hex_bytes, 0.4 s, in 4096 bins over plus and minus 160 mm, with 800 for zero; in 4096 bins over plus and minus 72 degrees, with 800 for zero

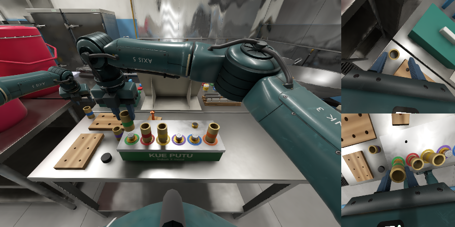R -156 252 307, 1 99 12, 100 -1 -1, 36. L -488 345 550, -21 87 44, 90 0 43, 58. Base. Head 1 38. Camera 467, 0 62 79, 100 0 0

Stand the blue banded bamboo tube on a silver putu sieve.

7BD7D48DD800800800FC987A7778D880082680079E800800800800800
